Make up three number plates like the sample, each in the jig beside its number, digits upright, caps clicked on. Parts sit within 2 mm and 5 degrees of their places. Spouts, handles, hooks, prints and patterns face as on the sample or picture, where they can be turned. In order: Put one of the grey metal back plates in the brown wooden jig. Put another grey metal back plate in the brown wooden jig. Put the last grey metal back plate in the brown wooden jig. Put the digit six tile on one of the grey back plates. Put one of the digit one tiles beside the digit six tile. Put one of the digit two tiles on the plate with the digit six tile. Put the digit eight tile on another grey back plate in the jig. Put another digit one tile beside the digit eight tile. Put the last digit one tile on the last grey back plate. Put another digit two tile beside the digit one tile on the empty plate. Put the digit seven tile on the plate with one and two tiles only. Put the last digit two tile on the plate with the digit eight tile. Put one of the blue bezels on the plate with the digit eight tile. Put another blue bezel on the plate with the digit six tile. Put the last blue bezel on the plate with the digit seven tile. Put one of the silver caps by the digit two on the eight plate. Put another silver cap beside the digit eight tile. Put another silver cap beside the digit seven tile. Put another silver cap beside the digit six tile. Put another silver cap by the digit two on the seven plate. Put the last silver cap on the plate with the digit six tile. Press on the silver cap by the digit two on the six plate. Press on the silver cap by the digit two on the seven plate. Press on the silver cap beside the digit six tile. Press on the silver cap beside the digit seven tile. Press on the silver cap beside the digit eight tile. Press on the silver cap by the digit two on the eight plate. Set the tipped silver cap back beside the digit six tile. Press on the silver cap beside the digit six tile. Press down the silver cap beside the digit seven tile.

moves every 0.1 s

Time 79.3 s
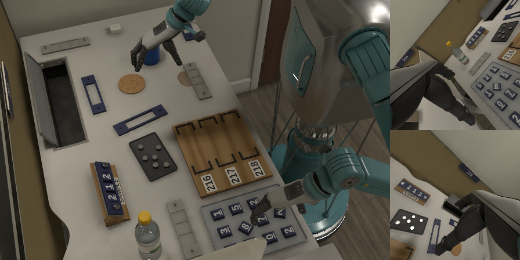C552 R480725482500600500401500485096t515488623i521606624m504606625e515686558 L554748378500600500599500515096t515512623i521394624m504394625e640734392

hold
Lm500502500
Li498500500m500519499
Li496500500m500544485
Li495500500m501556462
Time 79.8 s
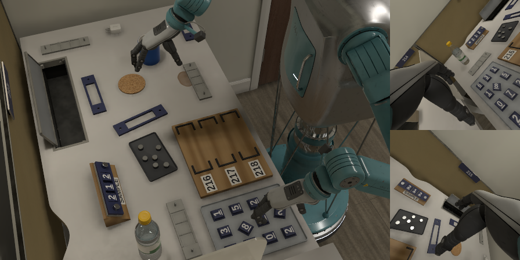C552 R480725482500600500401500485096t515488623i521606624m504606625e515686558 L554748378500600500599500515087t515512623i519395624m504426618e640734392

Lm502543456
Li498500500m502519467
Lm501505486
Lm501502493
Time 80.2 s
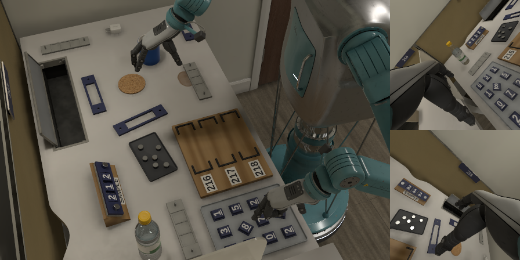C552 R480725482500600500401500485096t515488623i521606624m504606625e515686558 L554748378500600500599500515072t515512623i516395624m506456579e640734392

Li499501500m500500495
L495504502t500494501i499506501
L487509504500499500500t500489501i500511501
L476518508500497500500t500488501i500514499
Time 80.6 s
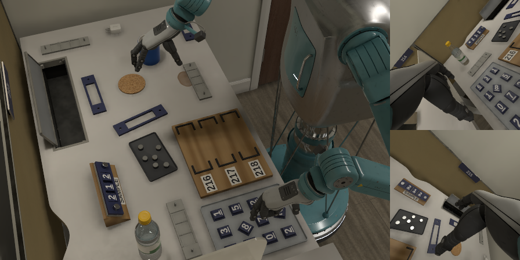C552 R480725482500600500401500485096t515488623i521606624m504606625e515685558 L551751379500600500599500516060t515504624i515404625m506456574e638734392

L464526512500496500500t500489499i500513493
L457532514500496500500t500489493i500512487
L453534515500496501500t500488487i500505492
L452534516500496501500t500496494i500503494e462513499
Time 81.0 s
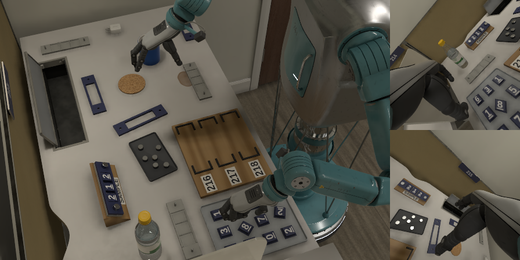C552 R480725482500600500401500485096t515488623i521606624m504606625e515685558 L533764385501600500598499522038t516489616i515417614m506456574e627736388

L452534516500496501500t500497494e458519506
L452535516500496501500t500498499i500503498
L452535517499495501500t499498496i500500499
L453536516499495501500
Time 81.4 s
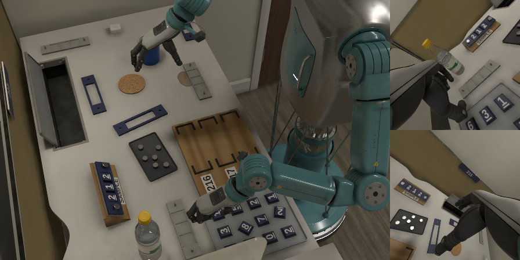C552 R480725482500600500401500485096t515488623i521606624m504606625e515686558 L512779392501600500596500528035t515488613i515419612m506456574e609744392

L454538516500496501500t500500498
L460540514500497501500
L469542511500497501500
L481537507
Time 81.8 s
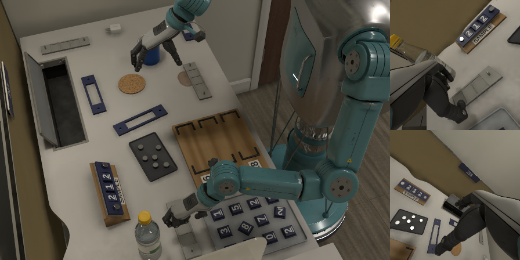C552 R480725482500600500401500485096t515488623i521606624m504606625e515686558 L497796397501600500595499533035t515488611i515418612m506456574e594751403

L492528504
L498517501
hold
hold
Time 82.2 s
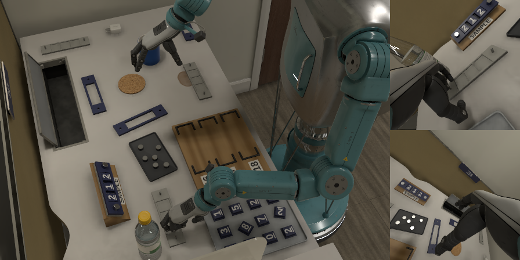C552 R480725482500600500401500485096t515488623i521606624m504606625e515686558 L496802397500600500594500533035t515488611i515418612m506456574e592752406

hold
L500500500
L500499500
L500491500
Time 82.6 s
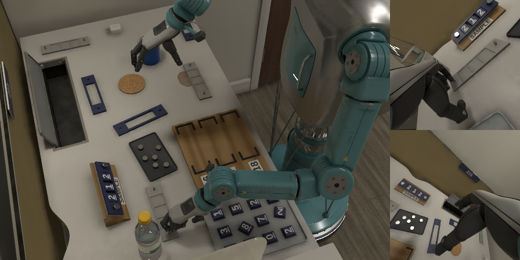C552 R480725482500600500401500485096t515488623i521606624m504606625e515686558 L496802397500600500594500533035t515488611i515418612m506456574e592752406

L498481502
L488475511
L476475521
L472495525500499499500
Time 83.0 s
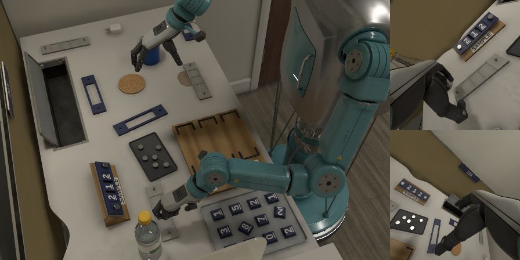C552 R480725482500600500401500485096t515488623i521606624m504606625e515686558 L489792403500600500594500533035t515488611i515418612m506456574e587751407

L475518523
L485526515
L495521506
L500512501
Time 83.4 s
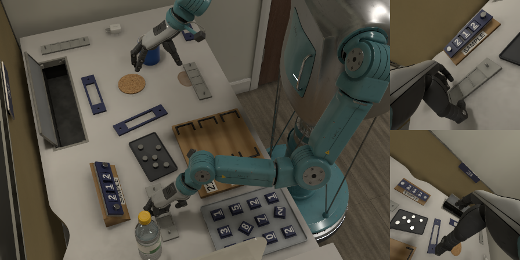C552 R480725482500600500401500485096t515488623i521606624m504606625e515686558 L484801408501600500594499534035t515488611i515418612m506456574e580752414

hold
L500501500
hold
L500499500
L500493500
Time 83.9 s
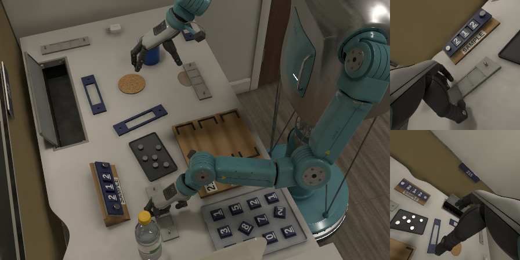C552 R480725482500600500401500485096t515488623i521606624m504606625e515686558 L484802409500600500594500534035t515488611i515418612m506456574e580752414

L499485500
L495478501
L490476502
L491495503
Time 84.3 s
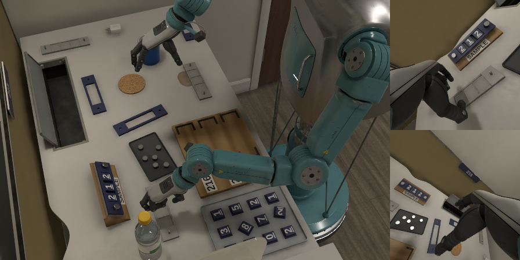C552 R480725482500600500401500485096t515488623i521606624m504606625e515686558 L481793409500600500594500534035t515488611i515418612m506456574e578751413

L494519502
L498526501
L499519500
L500510500
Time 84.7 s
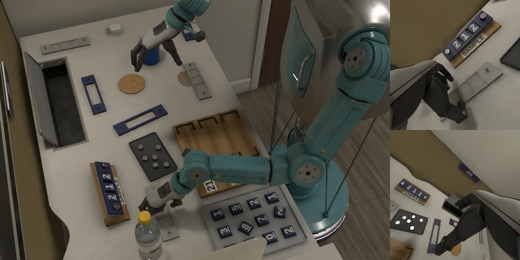C552 R480725482500600500401500485096t515488623i521606624m504606625e515686558 L481802410501600500594499534035t515488611i515418612m506456574e576751415

hold
hold
hold
L499502502
L499504504500500501500
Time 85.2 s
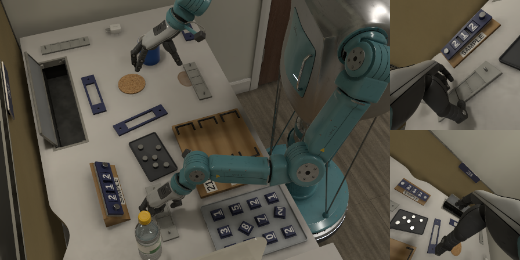C552 R480725482500600500401500485096t515488623i521606624m504606625e515686558 L480803410500600500594500534035t515488611i515418612m506456574e576751416

L499507505
L499509504
L499510502
L500508500
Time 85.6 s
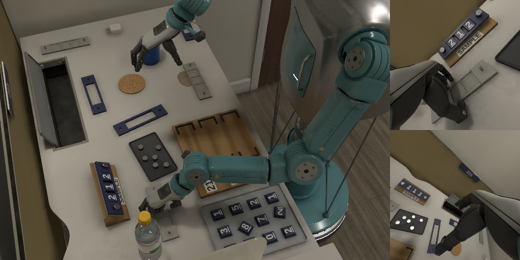C552 R480725482500600500401500485096t515488623i521606624m504606625e515686558 L480806411500600500594500534035t515488611i515418612m506456574e576752417

L501506500
L500504500
hold
L500502500
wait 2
L500502500t501495495i501505495
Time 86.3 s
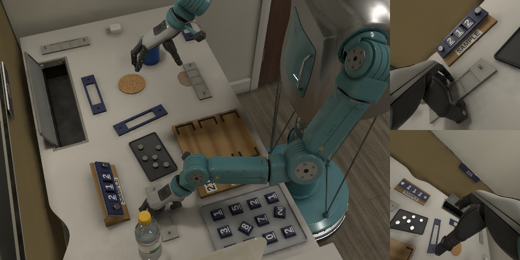C552 R480725482500600500401500485096t515488623i521606624m504606625e515686558 L480808411500600500594500534035t515488611i515418612m506456574e576752418

L500503500
L500503500i501504496
L500502500t500496499i500503499
L500502500i500504499
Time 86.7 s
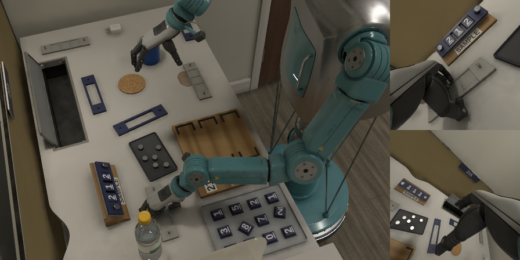C552 R480725482500600500401500485096t515488623i521606624m504606625e515686558 L480809411500600500594500534028t516483606i516423607m506456574e576752418

Lt500490498i501510497m500500497
L500495500t502483496i503516495
L501486501t502481495i503517494m500500497
L503471505t502481494i503518493m500500497
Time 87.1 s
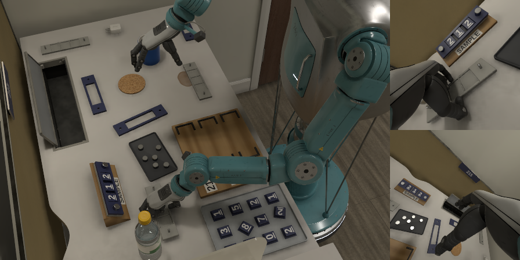C552 R480725482500600500401500485096t515488623i521606624m504606625e515686558 L480806412500600500594500534026t516481607i517424607m506456571e576752418

L508460512m500500497
L517463525m500500497
L526474538m500500497
L531487547500501499500
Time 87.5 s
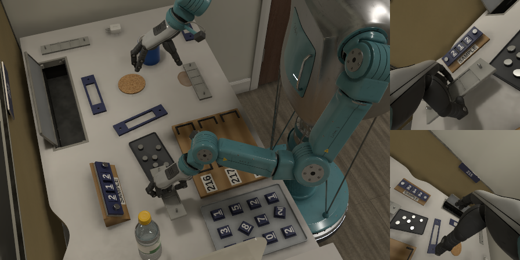C552 R480725482500600500401500485096t515488623i521606624m504606625e515686558 L487792422499600500594501534026t517481608i516424607m506456568e582755418

L533495549t500481493m500500497
L534499551e522512518
L534500551m500500497e522511519
L534501551e520510521
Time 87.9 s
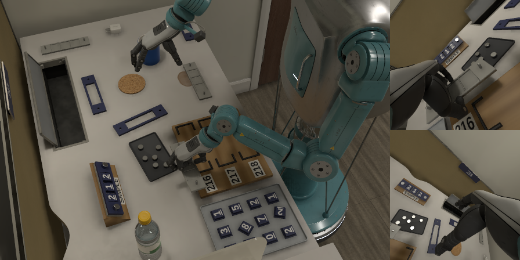C552 R480725482500600500401500485096t515488623i521606624m504606625e515685558 L502791443500600500594501533026t517481608i516424607m506456565e591760426

L533501550e515507514
L533500550e511504508
L533502549e507502507
L530510544e505502506
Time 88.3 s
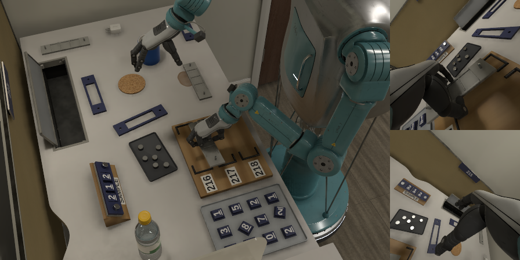C552 R480725482500600500401500485096t515488623i521606624m504606625e515685558 L516791464500600500594501533026t517481608i516424607m506456563e597762431

L524516535e504501504
L514519521e504501503
L505517508
L501511502
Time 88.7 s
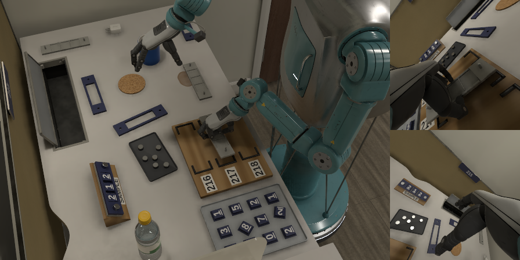C552 R480725482500600500401500485096t515488623i521606624m504606625e515685558 L523798474500600500594500533026t517481608i516424607m506456563e599763432

hold
hold
hold
L501501499500501500500
L501503499500502500500
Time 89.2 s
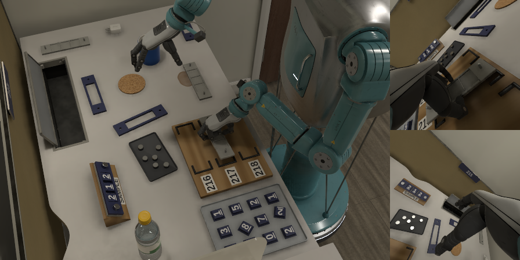C552 R480725482500600500401500485096t515488623i521606624m504606625e515685558 L523800474500600500595500532026t517481608i516424607m506456563e599763432

L501506499500502500500
L501508500
L501508500500501500500
L501508500
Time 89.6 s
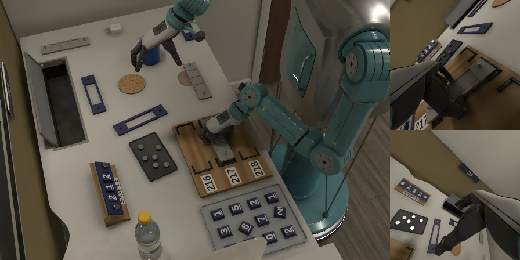C552 R480725482500600500401500485096t515488623i521606624m504606625e515685558 L523803474500600500595500530026t517481608i516424607m506456563e600763431

L500506500
L500504500
hold
hold
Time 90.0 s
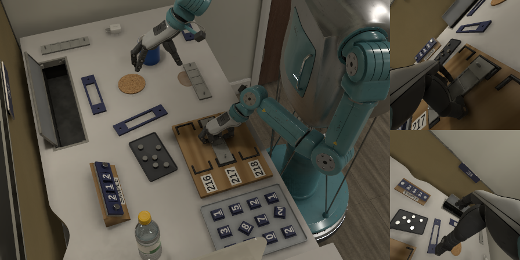C552 R480725482500600500401500485096t515488623i521606624m504606625e515685558 L523804474500600500595500530026t517481608i516424607m506456563e600763431

R495501509 Lt499490497i501510497
R488503519 L500500499t500501500i500501500
R480504532 L500499500t499501500i500499500
R474505542 L500499500t500502501i500498500
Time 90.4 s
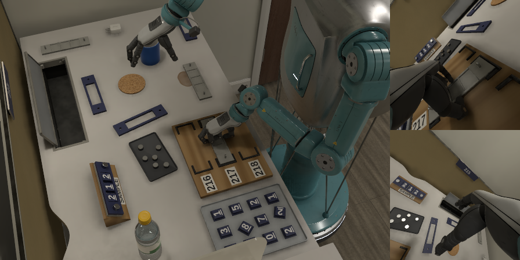C552 R475726489500600500401500485096t515488623i521606624m504606625e515687565 L523804474500600500595500530027t517482608i516424608m506456563e600763431

R472506546 L500498500t499502501i500497501
R474506543e504503533 L500496500t500503502i499497502
R480504533e504500525 L500491500t499504504i499496505m500501504
R487502521 L498485499t499504503m500500506
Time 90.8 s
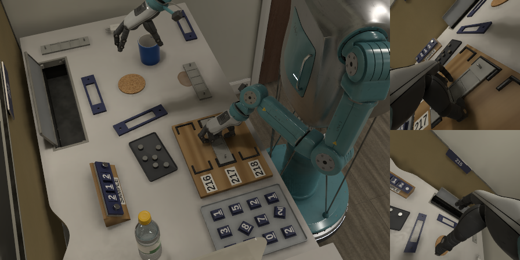C552 R465728507500600500401500485096t515488623i521606624m504606625e516688578 L524802474500600500595500530032t516485610i515420610m506456564e600763431

R494501510 L490474497500503500500m500500506
L480465494500508500500m500500506
L466467489500514500500m500500505e466490484
L454473485500518500500m500500504e459484479
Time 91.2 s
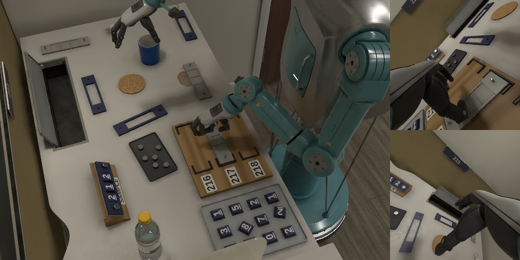C552 R463729509500600500401500485096t515488623i521606624m504606625e517689580 L515790471500600500598500519035t516488612i515418613m506457572e591761428

L447478483500520500500
L447482483500521500500
L450489484501520500500
L456495486501517500500
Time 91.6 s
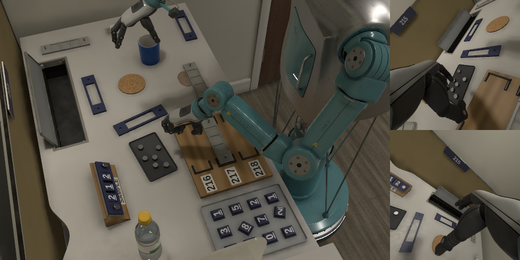C552 R463729509500600500401500485096t515488623i521606624m504606625e517689580 L493782464500600499599500489036t515488612i515418613m506456574e574752420

L471504491501511500500
L487511496500505500500
L497510499500502501500
hold
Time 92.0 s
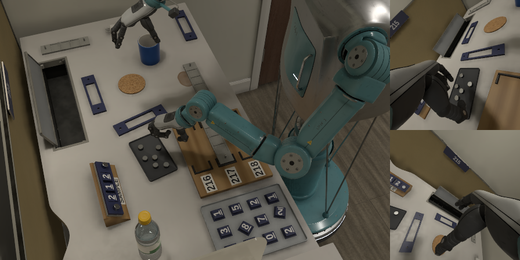C552 R463729509500600500401500485096t515488623i521606624m504606625e517689580 L485785462500600500598500478036t515488612i515418613m506456574e570749419

hold
hold
B499498502
B497492508
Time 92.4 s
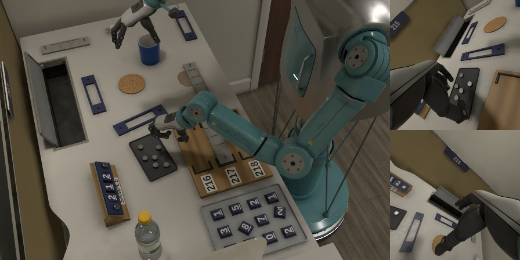C552 R463729509500600500401500485096t515488623i521606624m504606625e517689580 L485785462500600500598500479036t515488612i515418613m506456574e570749419

B495483517
B492474527
B489465535
B487457542
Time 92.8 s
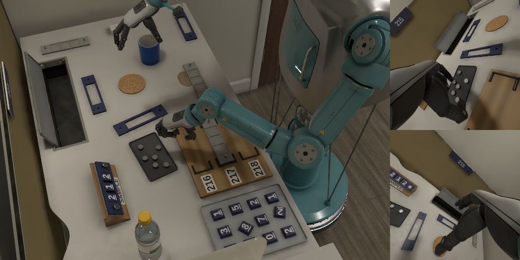C552 R465729509500600500403500477096t515488623i521606624m504606625e513689584 L491785463500600500599500486036t515488612i515418613m506456574e579749427

B486451549
B484446555
B483442559
B483439562
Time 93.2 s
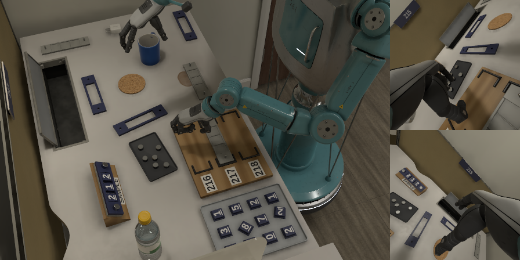C552 R470728508500600500409500459096t515488623i521606624m504606625e504689590 L504785469500600500600500505036t515488612i515418613m506456574e595749447

B483437564
B482436565
B482436564
B483439562
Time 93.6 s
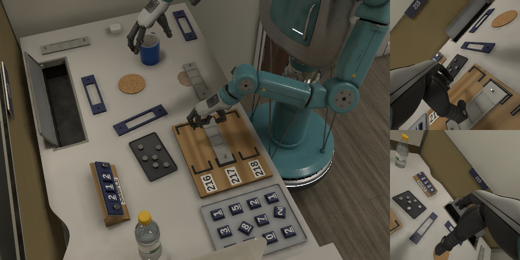C552 R474729509500600500417500444096t515488623i521606624m504606625e492689596 L515785476500600500597500523036t515488612i515418613m506456574e610749474

B484442558
B485447554
B486453548
B488459541
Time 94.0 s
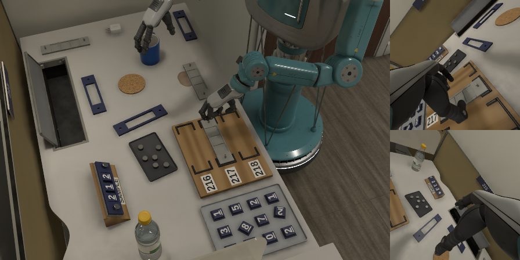C552 R478729510500600500429500429096t515488623i521606624m504606625e481689599 L524785485500600500591500541036t515488612i515418613m506456574e618749499

B490467534
B492475526
B495483517
B498492508
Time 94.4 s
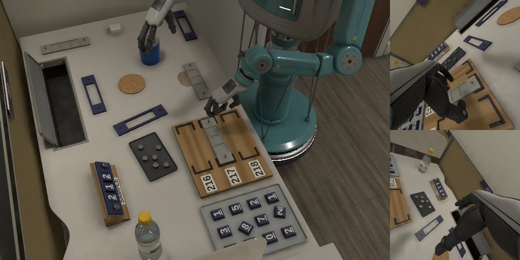C552 R480728511500600500435500424096t515488623i521606624m504606625e475689600 L527785489500600500588500547036t515488612i515418613m506456574e620749512

hold
hold
hold
hold
